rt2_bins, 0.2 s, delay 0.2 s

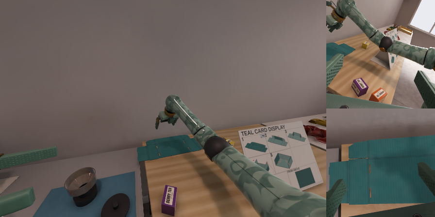R 722 -398 182, 47 -7 -88, -13 -99 0, 110. L 417 54 358, 2 -99 -10, -99 -3 12, 110. Base. Head -32 19. Camera 189 -49 513, 80 -50 -32, -53 -85 0

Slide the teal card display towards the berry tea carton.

0 124 119 97 128 128 130 0 155 135 115 148 131 133 0 128 128 128 128 128
